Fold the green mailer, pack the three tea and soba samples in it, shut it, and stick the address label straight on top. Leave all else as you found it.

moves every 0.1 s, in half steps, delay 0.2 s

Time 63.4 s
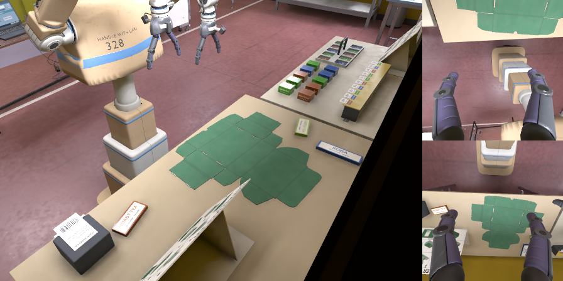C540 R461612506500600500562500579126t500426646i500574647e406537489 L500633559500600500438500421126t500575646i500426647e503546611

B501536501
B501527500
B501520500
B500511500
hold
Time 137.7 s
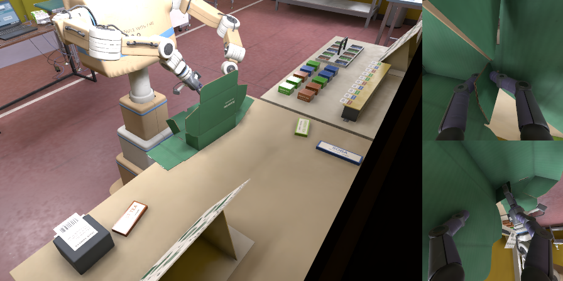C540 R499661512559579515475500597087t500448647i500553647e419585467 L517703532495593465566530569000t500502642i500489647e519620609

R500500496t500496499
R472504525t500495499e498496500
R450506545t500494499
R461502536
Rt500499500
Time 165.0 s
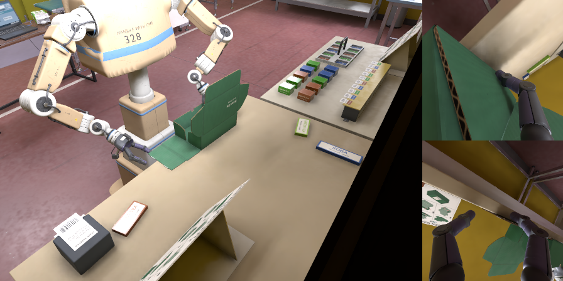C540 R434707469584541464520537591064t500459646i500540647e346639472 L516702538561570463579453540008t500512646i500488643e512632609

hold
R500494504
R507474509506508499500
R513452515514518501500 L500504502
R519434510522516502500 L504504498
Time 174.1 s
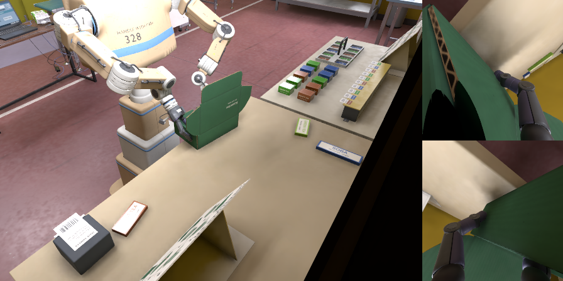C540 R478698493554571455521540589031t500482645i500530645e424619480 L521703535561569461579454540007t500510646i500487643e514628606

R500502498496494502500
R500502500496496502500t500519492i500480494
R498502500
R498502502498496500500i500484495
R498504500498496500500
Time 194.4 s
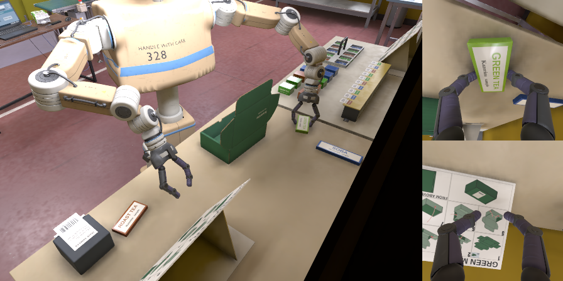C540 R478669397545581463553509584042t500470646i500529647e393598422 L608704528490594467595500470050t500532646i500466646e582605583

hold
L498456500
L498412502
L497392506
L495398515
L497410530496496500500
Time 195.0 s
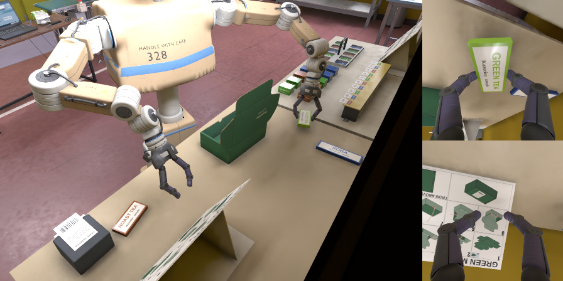C540 R478669397545581463553509584042t500470646i500529647e393598422 L608693528490594467596499470049t500532646i500466646e582601586

L496426547494492499500
L497442569492488499500
L496458581492486499500
L495476555494492499500
L496488520496498500500
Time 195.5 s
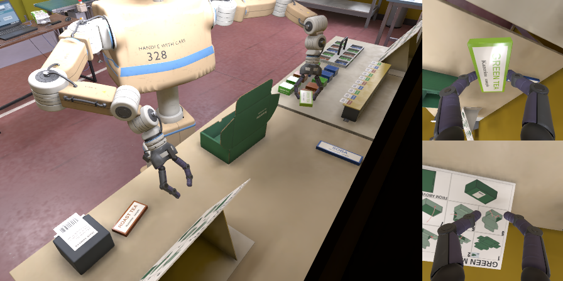C540 R478669397545581463553509584042t500470646i500529647e393598422 L608674540494592462597497477049t500532646i500466646e577592602

hold
hold
hold
hold
hold
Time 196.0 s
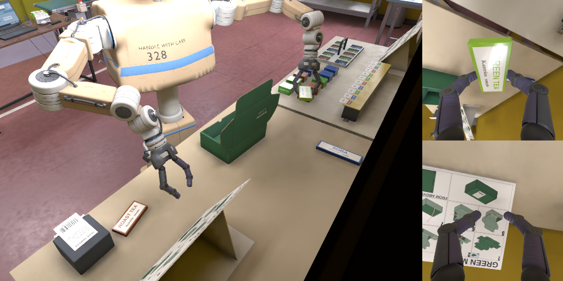C540 R478669397545581463553509584042t500470646i500529647e393598422 L608672544495591460598496480049t500532646i500466646e573590609

L496498504
L496498502
hold
L496496500
hold
B500498501
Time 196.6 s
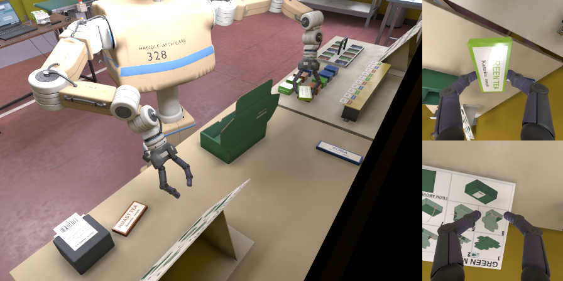C540 R478669397545581463553509584042t500470646i500529647e393598422 L607672545495591460598496480049t500532646i500466646e573590609

B500491504
B499482509
B499472514
B499463518
B500455522
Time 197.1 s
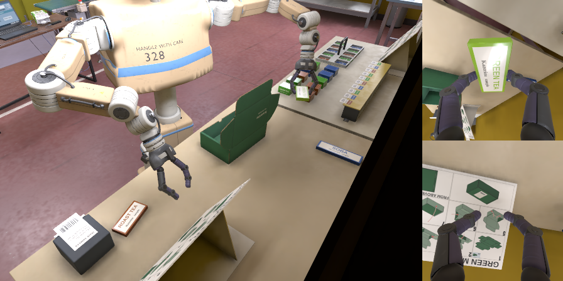C540 R476669394546581464551509586042t500470646i500529647e389598417 L601672545496591460598496482049t500532646i500466646e565589609

B500447526
B499441528
B499436531
B500434532
B500429534
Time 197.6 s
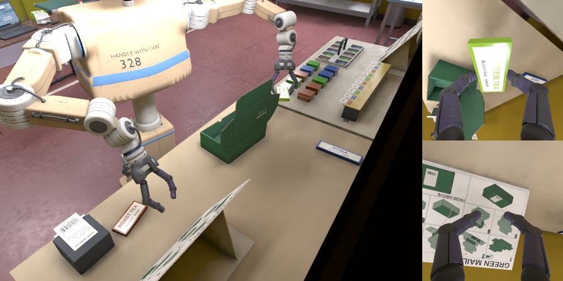C540 R465669382549581468542509590042t500470646i500529647e377598396 L575672544500591459600496491049t500532646i500466646e534590604

B499430534
B499429535
B500433533
B500435531
B499442528
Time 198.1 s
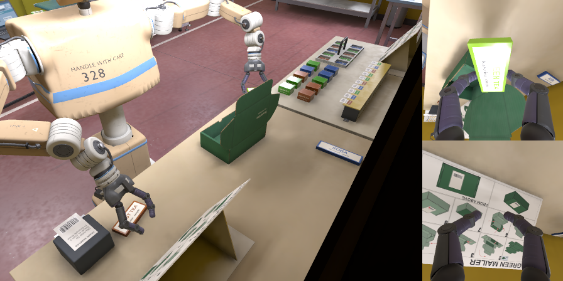C540 R453669364553581475531509595042t500470646i500529647e365598368 L542672539505591460600496504049t500532646i500466646e494590593

B499448526
B499453523
B499463517
B500472513
B500481509
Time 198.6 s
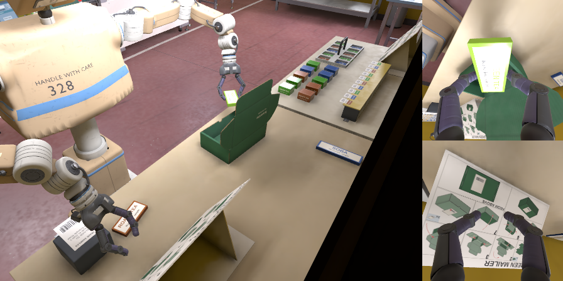C540 R447669351555581480523509597042t500470646i500529647e359598349 L521672533509591460599496513049t500532646i500466646e470590584

B500491505
hold
hold
hold
hold
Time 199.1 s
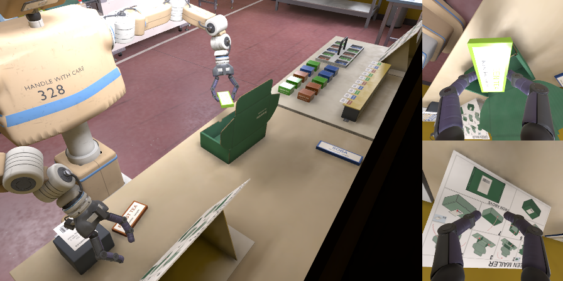C540 R446669348555581481520509597042t500470646i500529647e357598342 L516672532509591461599496515049t500532646i500466646e461590580

hold
L500486478502480504500
L508482457505460510500
L516486438505454510500
L523494427503456508500
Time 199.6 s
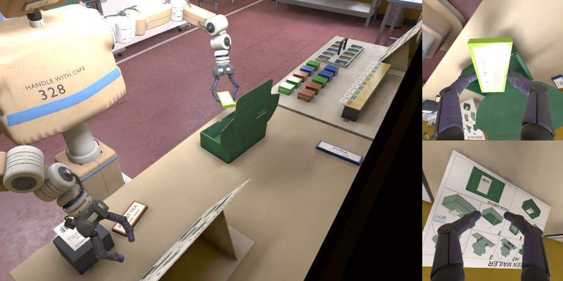C540 R446669348555581481520509597042t500470646i500529647e357598342 L517671528512592464596499529049t500532646i500466646e463590579

L529504423502456504500
L533514423502456502500
L535524428504456500500
L536526436504458498500
L520516462504474496500
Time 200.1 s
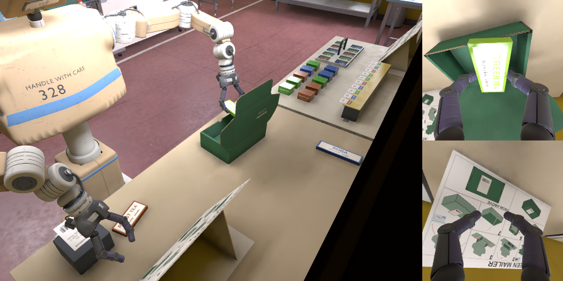C540 R446669348555581481520509597042t500470646i500529647e357598342 L526674508521594473576502564049t500532646i500466646e475595566

L505504485502490498500
hold
hold
L508532499
L520568496500502498500
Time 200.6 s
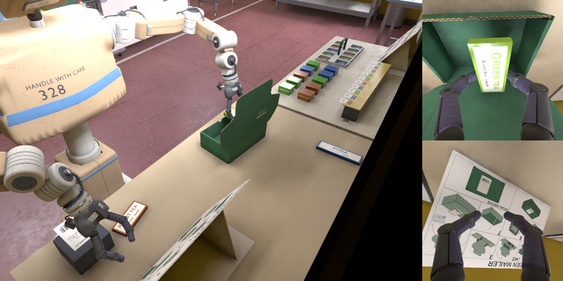C540 R446669348555581481520509597042t500470646i500529647e357598342 L529676504525594477568500573049t500532646i500466646e479597561

L514584497
L504582500
L498568502
L496552500
L496536500
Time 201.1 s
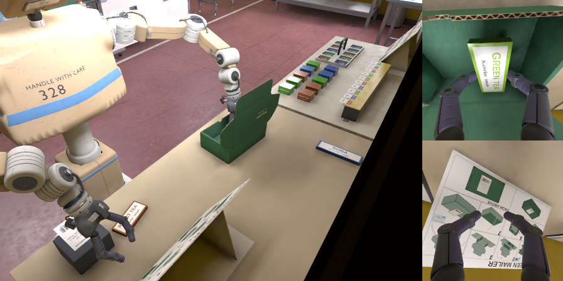C540 R446669348555581481520509597042t500470646i500529647e357598342 L532695503525594477569500572049t500532646i500466646e481604556

L496526500e505508485
L496512500
hold
hold
hold
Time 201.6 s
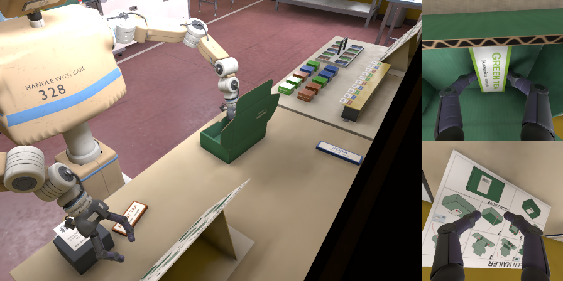C540 R446669348555581481520509597042t500470646i500529647e357598342 L532703503525594477569500572049t500532646i500466646e481607553

hold
hold
L498496498
hold
L498496498
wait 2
Lt500486497i500521495
Lt500495499i500507499
Lt500501500i500499500
Lt500503500i500497500
Lt500505500i500496500
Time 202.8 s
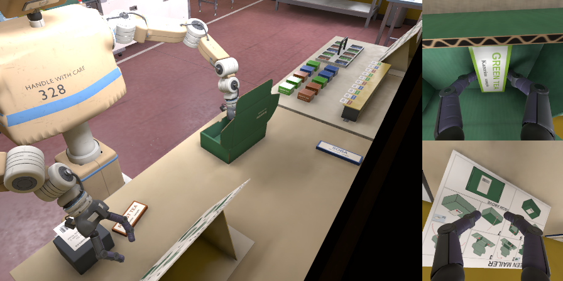C540 R446669348555581481520509597042t500470646i500529647e357598342 L532703503525594477569500572052t500533646i500465646e481608553

Lt500509500i500493500
Lt500507500i500495500
Lt500504500i500497500
hold
L498498498
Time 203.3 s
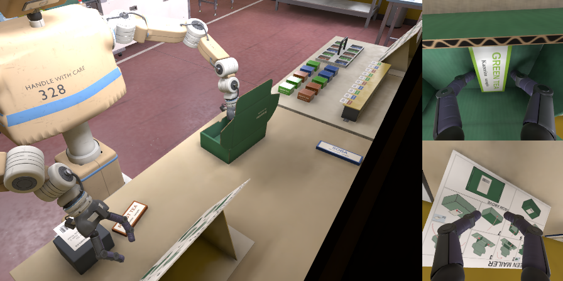C540 R446669348555581481520509597042t500470646i500529647e357598342 L532703503525594477569500572067t500542646i500458646e481608553

hold
L496500500
L496496500
L496478500
L498454500
L498432500500500500500
L496424500
L496446498
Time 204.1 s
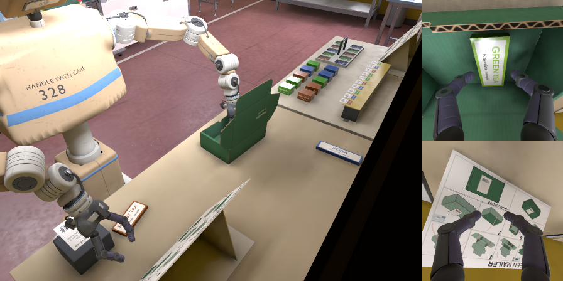C540 R446669348555581481520509597042t500470646i500529647e357598342 L532695503525594477569499573068t500542646i500458646e481604555

L498478498
hold
hold
L489462491500502500500t500505500i500495500
L478430482500506500500
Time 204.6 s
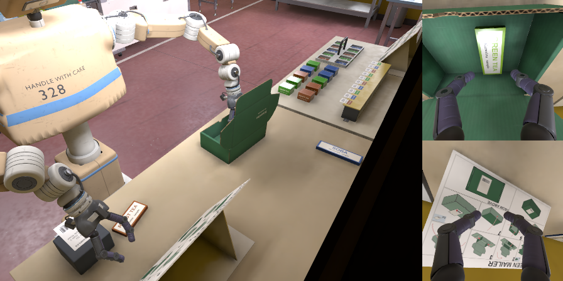C540 R446669348555581481520509597042t500470646i500529647e357598342 L532689503525594477569500572068t500542646i500458646e481601557

L463430469500512500500i500496500
L449446455498516502500t500501500
L438468442498520502500
L429478430496526502500
L423486427496528502500
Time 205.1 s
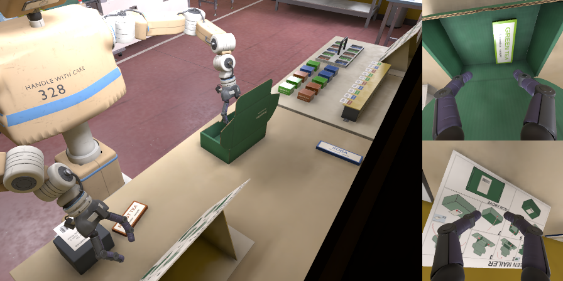C540 R446669348555581481520509597042t500470646i500529647e357598342 L524676495523594473575501566077t500547646i500454647e480598558

L420490425496530500500
L420492425496530500500e518504460
L420494425496532500500e520504454
L423494427496532500500
L421498429496532500500
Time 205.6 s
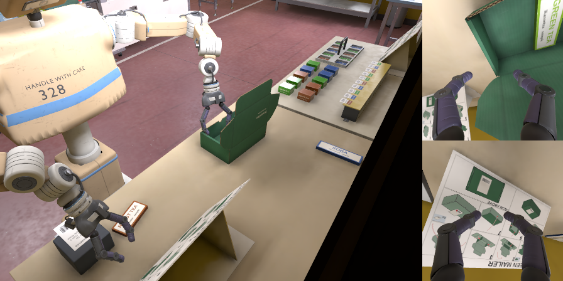C540 R446669348555581481520509597042t500470646i500529647e357598342 L504673475514593466590502544077t500547646i500454647e483599552

L419500427496534498500
L421500427496534498500
L423500427496532500500
L421502427496532500500
L423504429494530501500
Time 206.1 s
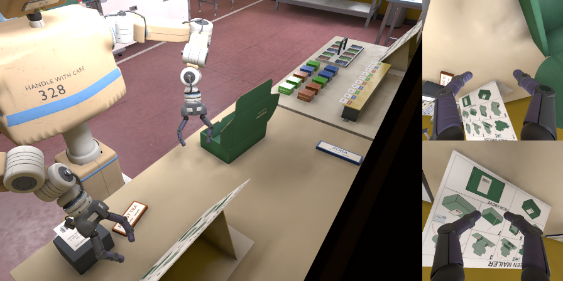C540 R446669348555581481520509597042t500470646i500529647e357598342 L481674454503591460599502512077t500547646i500454647e488603534

L423504429494530501500e501512424
L423504429494530501500
L423504427492530499500
L423506427492530499500
L423506427492530499500
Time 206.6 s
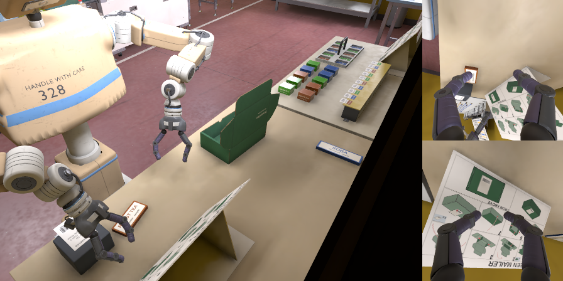C540 R446669348555581481520509597042t500470646i500529647e357598342 L461676434491589456599502484077t500547646i500454647e488607513

L425508431492528501500
L427508433492526501500
L454502458494516499500
L483498488
hold
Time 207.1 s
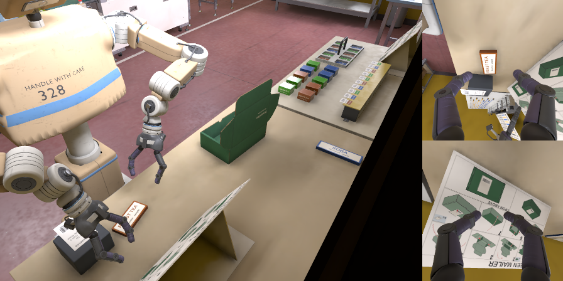C540 R445669348555581481520509597042t500470646i500529647e357598342 L443678416481587454592500461077t500547646i500454647e482611495

hold
hold
hold
L500498504
L501498506
hold
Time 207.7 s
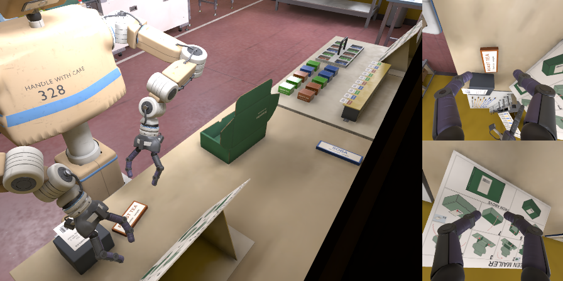C540 R446669348555581481520509597042t500470646i500529647e357598342 L443678416481587454592500461077t500547646i500454647e482612495

hold
hold
L481526472
L464554441500502500500
L455564428500502500500
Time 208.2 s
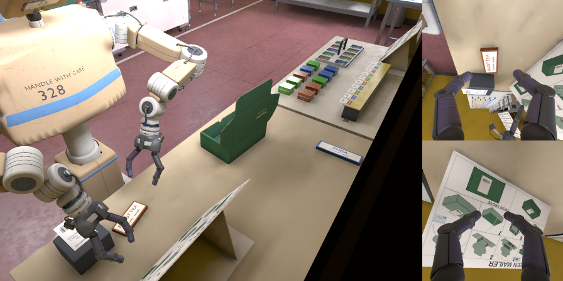C540 R446669348555581481520509597042t500470646i500529647e357598342 L442680414481587454592500461077t500547646i500454646e481613493

L457562430500502500500
L464560443
L476556462
L486554481
L496548496
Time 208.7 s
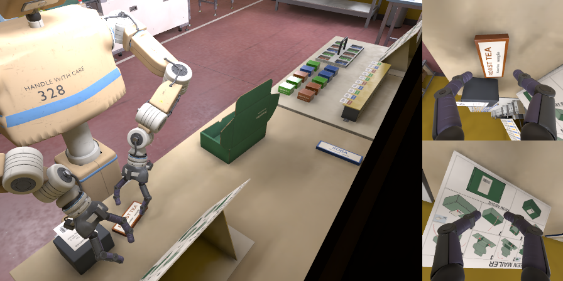C540 R445669348555581481520509597042t500470646i500529647e357598342 L432697398479587455591501460077t500547646i500454646e467622478

L500528502
L500508504
hold
hold
Lt500488500i500512500
hold
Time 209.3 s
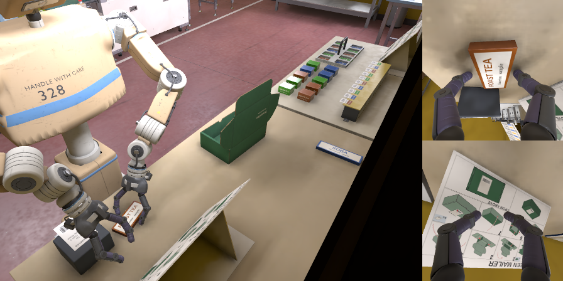C540 R445669348555581481520509597042t500470646i500529647e357598342 L432704397480587455592501460077t500547646i500454646e464625478

Lt500488500i500512500
Lt500488500i500512500
Lt500488500i500512500
Lt500498499i500504499
Lt500492497i500514497
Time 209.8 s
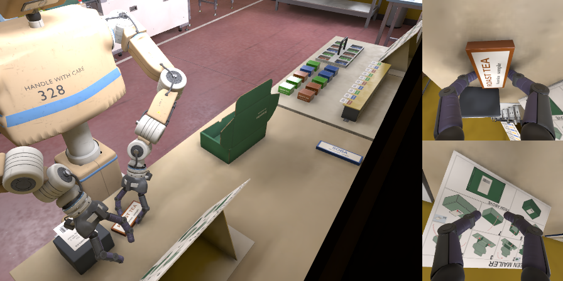C540 R445669348555581481520509597042t500470646i500529647e357598342 L432704397480587454592500460052t500534647i500465647e464625478

Lt500485495i500524493
Lt500482495i500527492
Lt500482495i500528492
Li500527493
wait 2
L500454502e516470494
L500410504
L503388506
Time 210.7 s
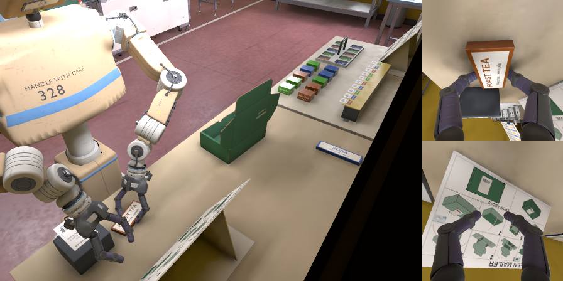C540 R445669348555581481520509597042t500470646i500529647e357598342 L432704397480587455592500460049t500533645i500467646e464625478

L505394510502498500500
L518414524502494502500
L534434541502490502500
L552456561504484500500
L566472576506478499500
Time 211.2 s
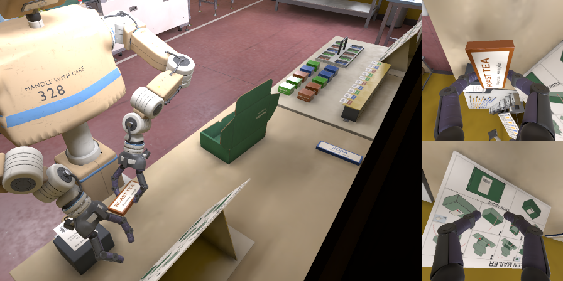C540 R445669348556581481520509597042t500470646i500529647e357598342 L435679400481587454593501463049t500533645i500467646e472613479

L570482582506472501500
L570484582506468501500
L568486582504466500500
L569486586502462500500
L565488588502462500500
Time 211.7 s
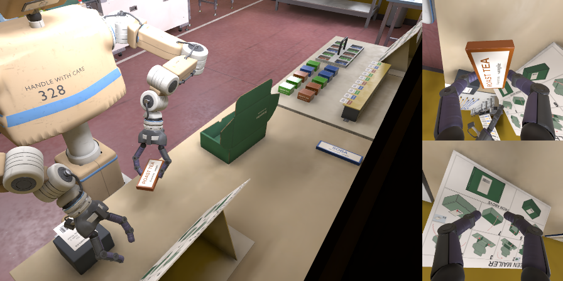C540 R446669348555581481520509597042t500470646i500529647e357598342 L454673422494589454599501489049t500533645i500467646e485609500

L561490589502464500500e520484586
L559494593500468502500
L557494595500474502500
L555496595500478500500
L557496593500478500500
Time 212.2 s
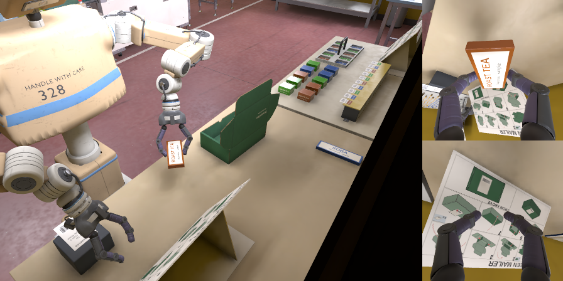C540 R446669348555581481520509597042t500470646i500529647e357598342 L470671443506589454598502518049t500533645i500467646e489606519

L559498589500478500500
L560500585500480500500
L564502582500480498500
L568502582500478498500
L572504575500474498500
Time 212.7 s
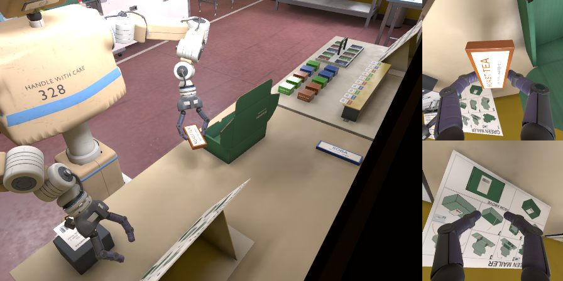C540 R446669348555581481520509597042t500470646i500529647e357598342 L488672469516589456592502539049t500533645i500467646e483602552

L577508569500470496500
L582512558500468496500
L581518546500466496500
L574532535500468496500
L556550523497474494500
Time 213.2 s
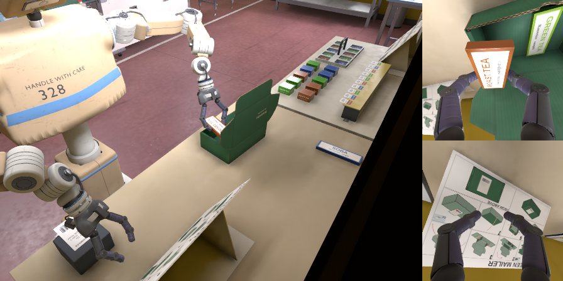C540 R446669348555581481520509597042t500470646i500529647e357598342 L510675486529588462578501562049t500533645i500467646e476600564

L533572511498482496500e506526483
L513586505e508534477
L500582500500498498500e506536477
L494570499
L494552499
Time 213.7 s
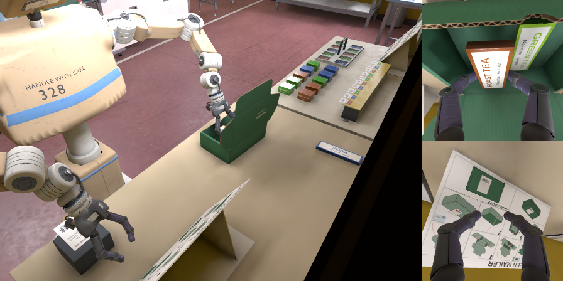C540 R446669348555581481520509597042t500470646i500529647e357598342 L519692490535587466569500572049t500533645i500467646e477605561

L494536499
L494518499
hold
hold
hold
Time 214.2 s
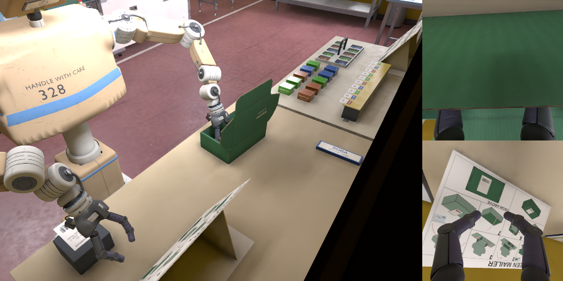C540 R446669348555581481520509597042t500470646i500529647e357598342 L519703490536587466569500572049t500533645i500467646e477611558

hold
L496496496
L493496495
hold
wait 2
Lt500490498i500516497
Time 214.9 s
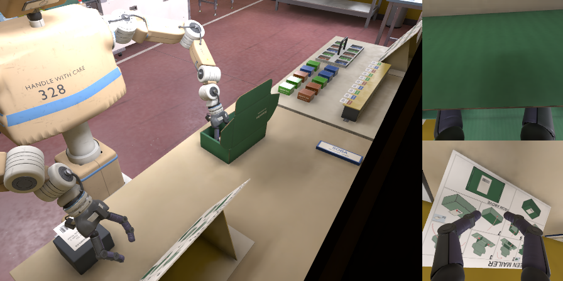C540 R446669348555581481520509597042t500470646i500529647e357598342 L518703489536587466569500572049t500533645i500467646e477611558

L498498500t500499500i500502500
Lt500502500i500498500
Lt500503500i500496500
Lt500507500i500493500
Lt500508500i500492500
Lt500505500i500491500
hold
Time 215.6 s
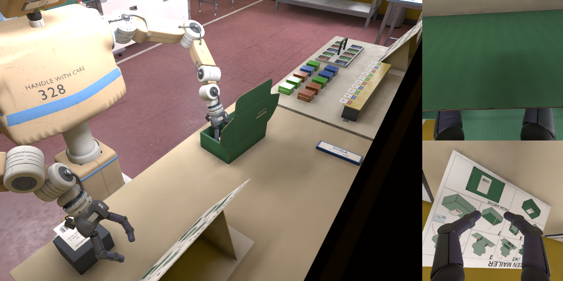C540 R446669348555581481520509597042t500470646i500529647e357598342 L519703489536587465569500572057t500537646i500464646e477611558

Li500494500
L498498500i500496501
L498500500
Li500499501
L498492500
L498472500
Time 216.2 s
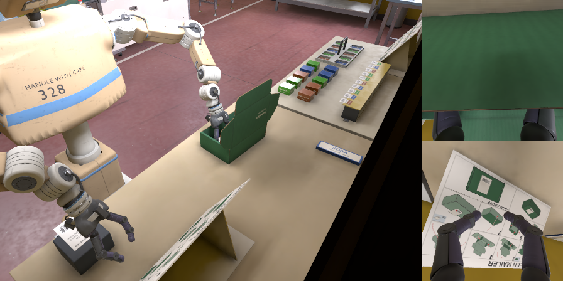C540 R446669348555581481520509597042t500470646i500529647e357598342 L519703489535587465569500572070t500542646i500456646e477611558

L498444500i500502500
L496424500i500503500
L498430498i500503500
L498460500i500502500
hold
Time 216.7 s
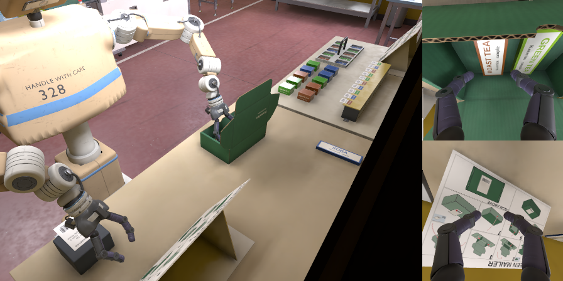C540 R446669348555581481520509597042t500470646i500529647e357598342 L518690489536587466569500572069t500542646i500457647e477605561

hold
hold
L497460510500498500500t500502500i500498500
L498426524500496500500
L501422548498494500500
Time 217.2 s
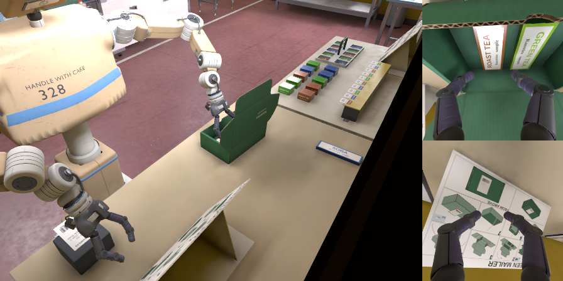C540 R446669348555581481520509597042t500470646i500529647e357598342 L518689490535587466569500572068t500542646i500458647e477604562

L503440568498490500500
L505456590498488502500
L506468602498486502500
L506474608498484502500
L504476608498484504500
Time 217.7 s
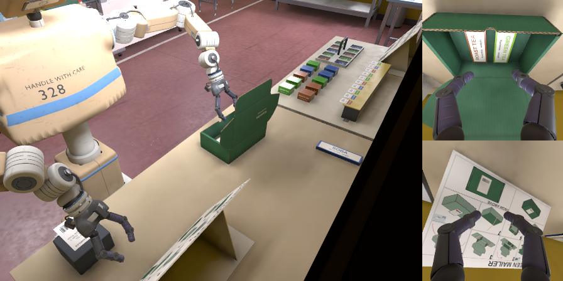C540 R446669348555581481520509597042t500470646i500529647e357598342 L520672510538587468562502579071t500544646i500456647e466592576

L506476608498484504500e447472537
L509478610498482504500
L511480609499478508500
L512480607499476510500
L516482607501472510500
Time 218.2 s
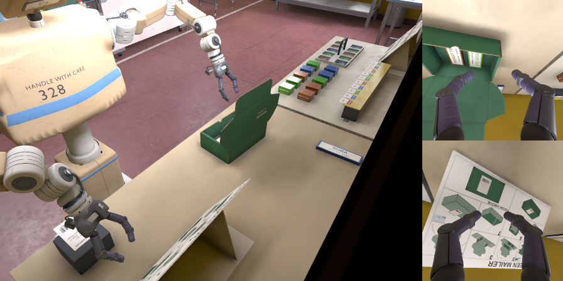C540 R446669348555581481520509597042t500470646i500529647e357598342 L523667539539588473548506588071t500544646i500456647e452583585

L518486599503472510500
L510490561503482506500
L502494522502492502500
hold
hold
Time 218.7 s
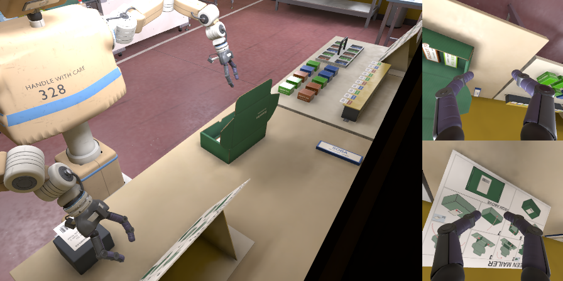C540 R446669348555581481520509597042t500470646i500529647e357598342 L526665559537591480531508595071t500544646i500456647e450581586

hold
B499503496
B499510490
B498518483
B497525476
